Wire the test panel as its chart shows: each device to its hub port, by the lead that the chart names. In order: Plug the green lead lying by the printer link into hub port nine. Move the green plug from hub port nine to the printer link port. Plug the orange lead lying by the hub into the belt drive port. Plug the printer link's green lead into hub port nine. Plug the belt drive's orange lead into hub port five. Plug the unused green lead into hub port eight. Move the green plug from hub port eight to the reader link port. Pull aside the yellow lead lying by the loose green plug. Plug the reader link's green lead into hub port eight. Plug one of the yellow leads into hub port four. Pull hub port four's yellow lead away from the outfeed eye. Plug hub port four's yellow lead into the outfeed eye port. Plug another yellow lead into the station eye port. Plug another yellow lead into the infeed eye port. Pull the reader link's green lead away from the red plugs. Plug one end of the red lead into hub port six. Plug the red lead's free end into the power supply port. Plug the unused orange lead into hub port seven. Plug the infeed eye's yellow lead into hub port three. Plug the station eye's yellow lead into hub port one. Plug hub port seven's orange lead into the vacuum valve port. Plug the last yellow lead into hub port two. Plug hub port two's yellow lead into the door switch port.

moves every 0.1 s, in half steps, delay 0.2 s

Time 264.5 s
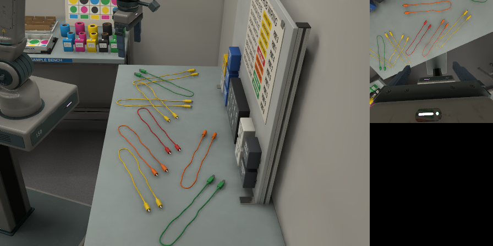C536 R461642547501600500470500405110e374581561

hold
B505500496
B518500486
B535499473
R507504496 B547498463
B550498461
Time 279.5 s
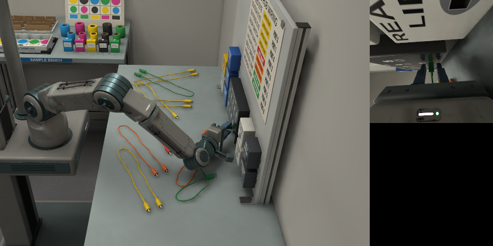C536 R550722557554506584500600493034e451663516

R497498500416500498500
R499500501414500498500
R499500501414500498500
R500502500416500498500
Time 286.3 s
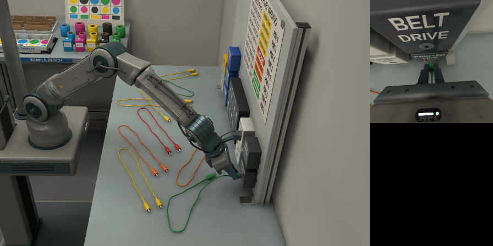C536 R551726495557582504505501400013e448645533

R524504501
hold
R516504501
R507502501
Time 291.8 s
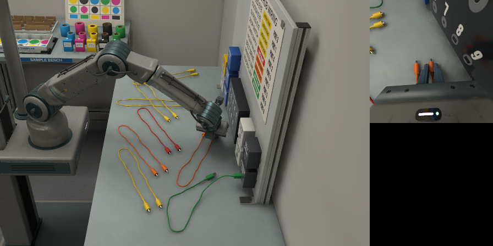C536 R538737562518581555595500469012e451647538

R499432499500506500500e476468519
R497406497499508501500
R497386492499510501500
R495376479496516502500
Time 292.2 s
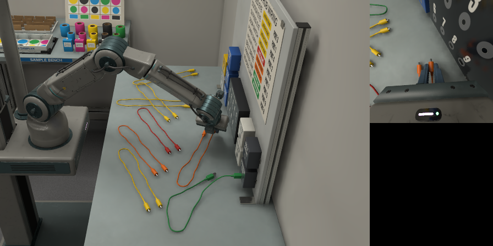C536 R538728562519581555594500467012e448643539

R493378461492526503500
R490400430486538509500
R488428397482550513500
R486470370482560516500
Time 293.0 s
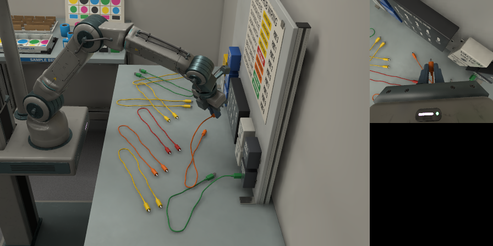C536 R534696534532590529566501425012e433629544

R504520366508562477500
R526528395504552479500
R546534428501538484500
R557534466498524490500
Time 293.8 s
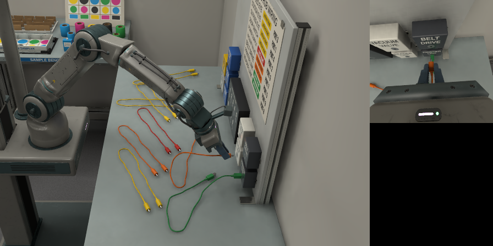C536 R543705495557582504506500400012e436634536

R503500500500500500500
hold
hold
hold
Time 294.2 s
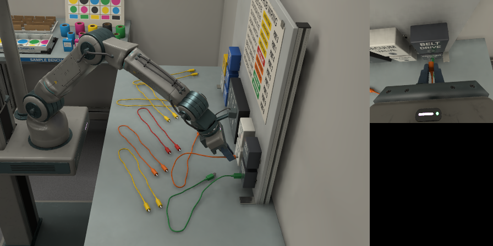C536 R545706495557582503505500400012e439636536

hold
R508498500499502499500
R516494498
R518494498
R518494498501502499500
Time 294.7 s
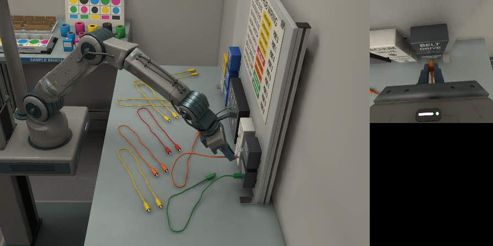C536 R546706495558582503505500400012e439636536

R514496500
R511500500
R508500500
R511500500
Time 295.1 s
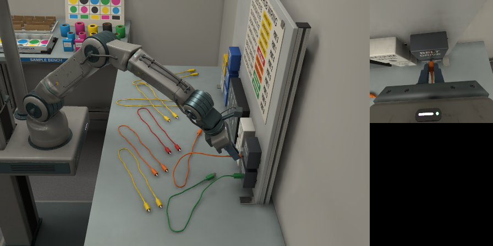C536 R550705495558581502504500400012e441638536

R513498501
R514500500
R513500501499500499500
hold
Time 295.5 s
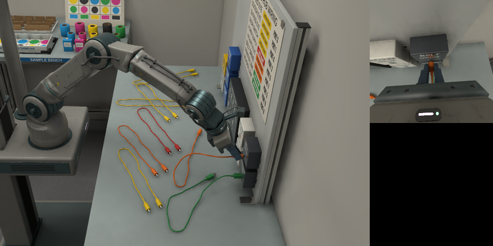C536 R551705495557582503504501400012e443639535

hold
R517502502
R523504502
R526504502
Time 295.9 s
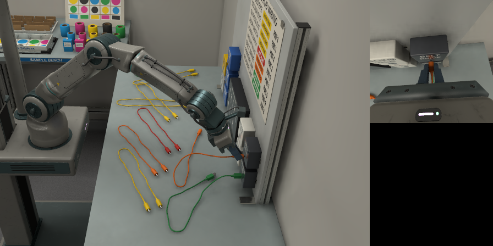C536 R552705495557582502504500400012e443640535

R520504502
hold
hold
R507504501
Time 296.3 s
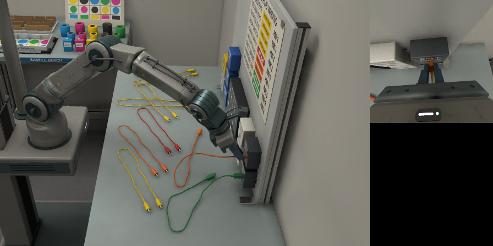C536 R553705495556582502504500400012e445641535

R499502501e492488509
R496502502
hold
R497500500
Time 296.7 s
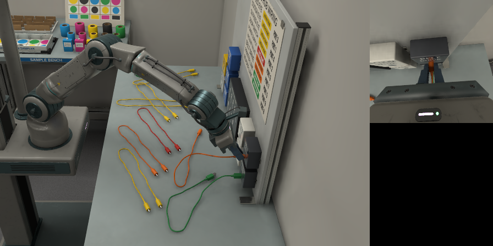C536 R553705495558581502503500400012e444640536

hold
R499500501501500501513
hold
R499500501
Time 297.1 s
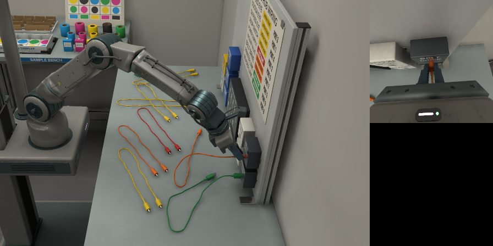C536 R553705495558581502504500400015e444640536

hold
R497498500
R493492499
R484482499
R465466499500498500500
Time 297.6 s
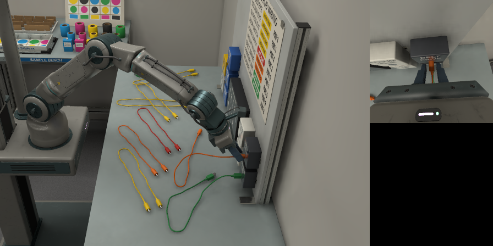C536 R552705495558582502503500400025e443640536

R443456501499496499500
R417472506501484496500
R398504514501468493503
R406552521504450490500
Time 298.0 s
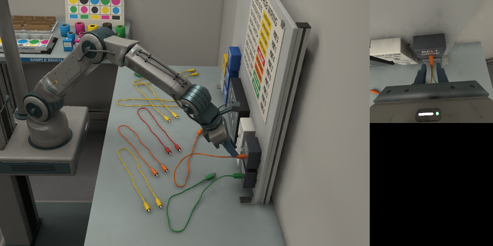C536 R546699495558581502505500400025e437634537

R433586533504440487503
R481606534505440489500
R518602531505446491500
R527584521506462494500
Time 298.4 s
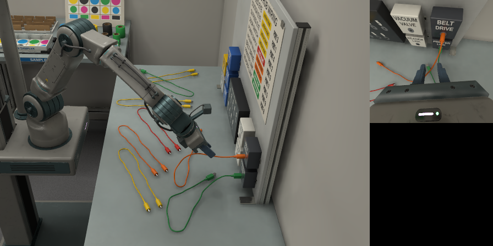C536 R528707499560577521534500406030e425628530

R514564511504478496500e535546467
R503540503501490496500
R500524500
R500512497500498500500
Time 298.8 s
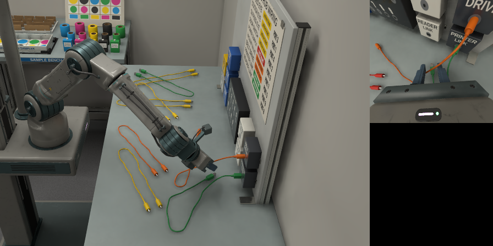C536 R531725504555574540559500419030e433639519

hold
hold
hold
hold
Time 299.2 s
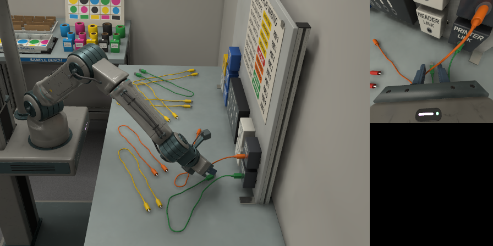C536 R531728504554573542561500421030e434641517

R494494497
R488484492
R477468484
R468458478
R459456485
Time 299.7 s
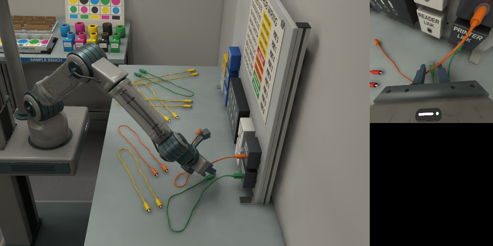C536 R530726503554573542561500421030e433640518

R458464501
R472480529
R493494548
R523506555
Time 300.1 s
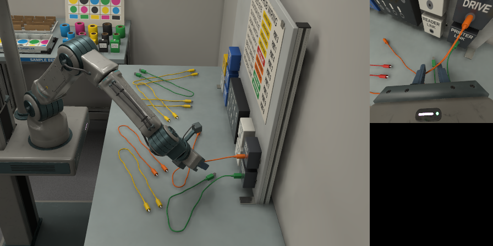C536 R523718501554573541561499421030e427634519

R542510546
R546526530
R534538513
R524544495
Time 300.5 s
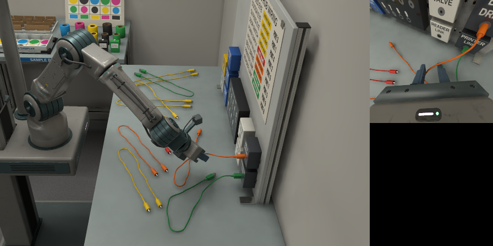C536 R525718510554573541561500421030e427633523

R517540483
R514530474
R512518473
R509510476
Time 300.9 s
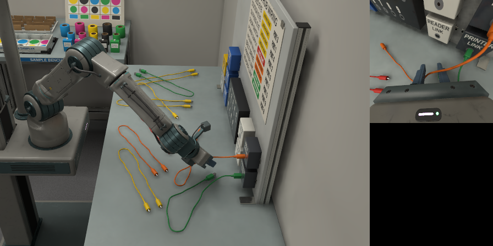C536 R531726510554573542561500421030e433638520

R507506484
R503502491
hold
hold
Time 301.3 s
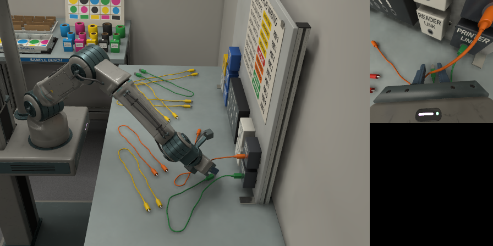C536 R533729506554573542561500421030e435642517

hold
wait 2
R494492494
R486480489
R473464479
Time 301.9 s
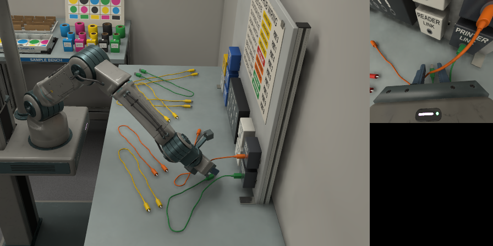C536 R533729505554573542561500421030e435642517

R464450474
R458440468
R454442470
R453458497
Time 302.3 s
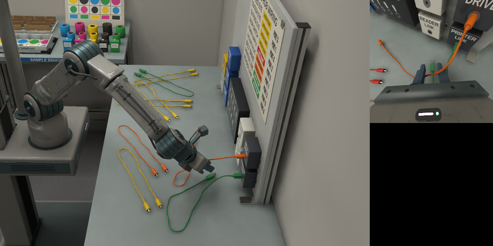C536 R527721501554573541561500421030e431638518

R453476527
R457492553
R463504559
R494526552
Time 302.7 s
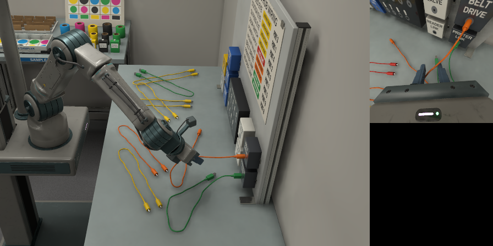C536 R518714502554573541561500421030e423631521

R527546545
R548560540
R547558534e548530496
R544546515
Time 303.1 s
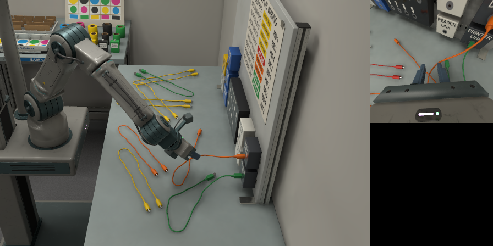C536 R518720512554573542561500421030e421629524

R541532492
R535516472
R529506464
R526502461
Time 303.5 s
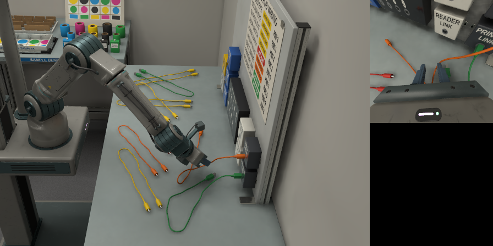C536 R527729514554573542561500421030e430635522

R525504463
R519500471
R511500483
R505500491
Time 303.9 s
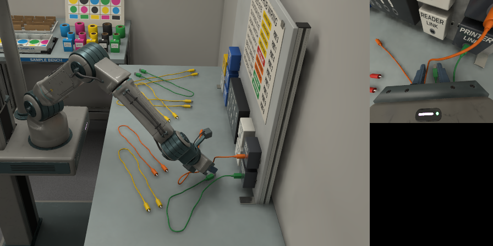C536 R533729506554573542561500421030e435641519

hold
R501500499
hold
hold
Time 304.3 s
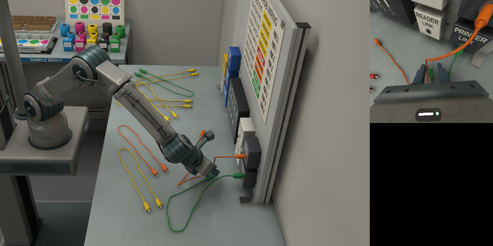C536 R534730505554573542561500421030e436643518

hold
hold
hold
hold
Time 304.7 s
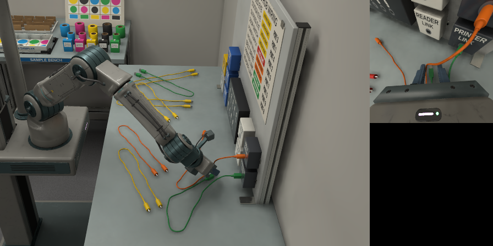C536 R534729505554573542561500421030e436643518

R500498500
R496494496
R491486492500500500495
R481476485
R474472478500500500492
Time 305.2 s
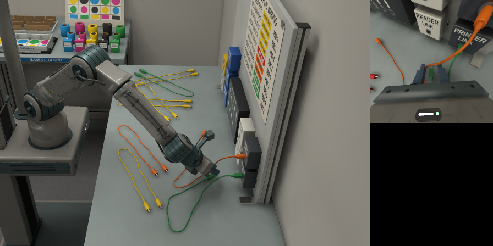C536 R534729505554573542561500421030e436642518

R465488475500502500500
R464514477499502501495
R468532484500502503500
R477536489
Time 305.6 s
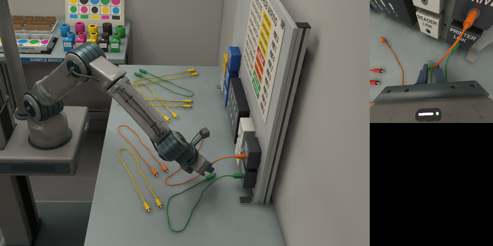C536 R529725501555573541561499420017e432639517

R489536495
R496534499
R501526501
R503518503500500500510
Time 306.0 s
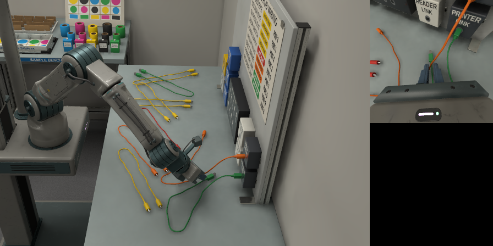C536 R524732498554574541560500420012e431640515

R503510503
R504504504
R509500508
R513500512
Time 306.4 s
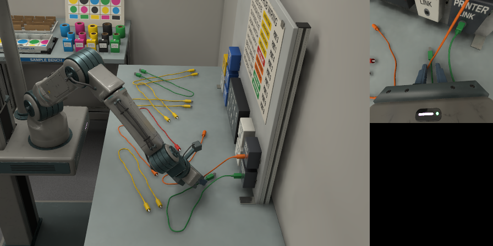C536 R524736498554574541560500420022e432642513

R510502510
R504500504
hold
hold
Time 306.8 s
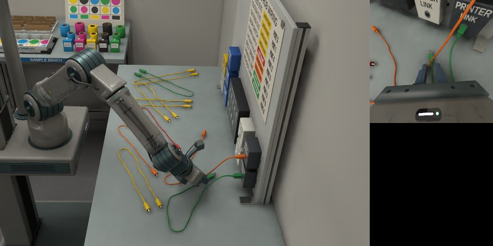C536 R526736500554574541560500420022e433643514

hold
R500494497
R496490493499500501497
R486490486494502506500
R477496484489500512500
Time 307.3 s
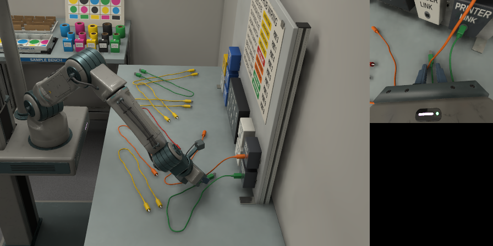C536 R526735500554574541560500420021e433643514

R474506484488500516500
R478512485489500514500
R486514489
R494512497
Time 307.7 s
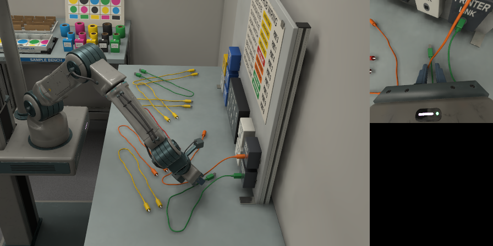C536 R522735497548580535560500420019e433640517

R497510500
hold
hold
R500506500499500501482
hold
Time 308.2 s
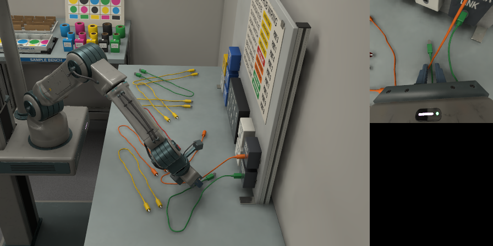C536 R521736496547582534559499419018e433640517

hold
R499504499
hold
R499502499
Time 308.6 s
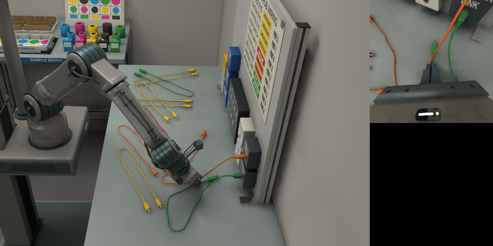C536 R521736496546582533559499420003e433640518

R499500499
hold
R500500500
hold
hold
hold
R500500500500500500512
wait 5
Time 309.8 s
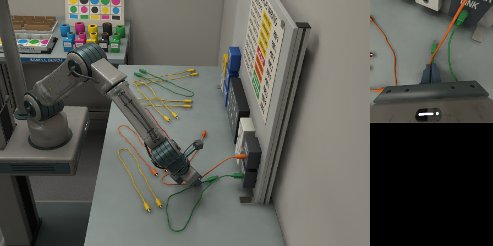C536 R521736496546582533559499419011e433640518

R499496499
R496490496
R487482490
R476480482
R464480488500500500504
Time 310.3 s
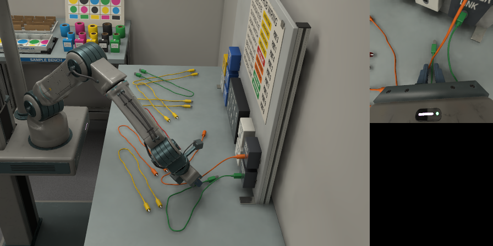C536 R520735495546582533559499419015e433640518

R456486505
R454490531501500501503
R454494548
R464494549
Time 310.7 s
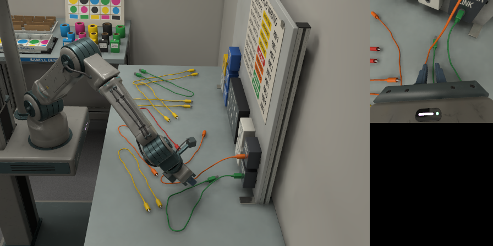C536 R514732494546582533559499419019e428636518

R474496536
R486498520
R493500510
R499500504
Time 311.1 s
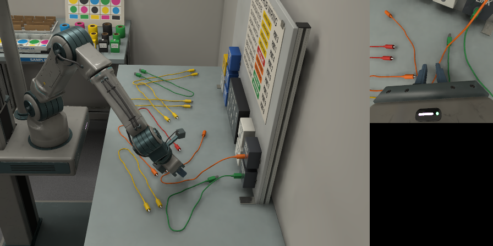C536 R506731502546582533559500419022e422630523

hold
hold
hold
R507500504500502497500
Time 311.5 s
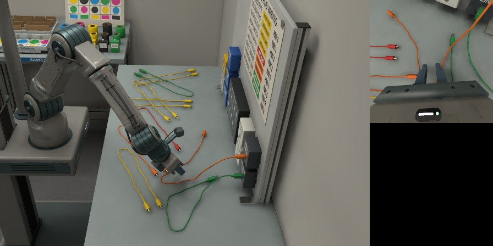C536 R506731504546582534559500419022e422629524

R517500511503506494503
R533500523507512490500
R546498533510516487500
R556500537508518486500e513504504
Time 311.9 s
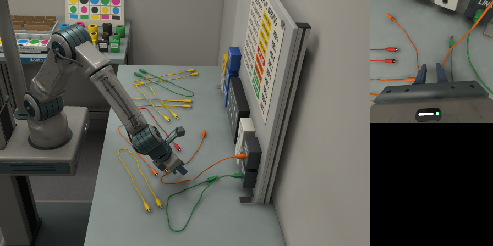C536 R508731505549581533557499418025e422629524

R559500537508516486500e517508505
R563502532505512491500e526514502
R564504523e533520501
R555504500e532522498
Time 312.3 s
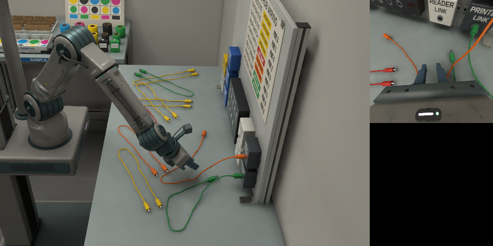C536 R519731513560574532547500412025e424630524

R539504479
R526500464
R522500460
R520502459
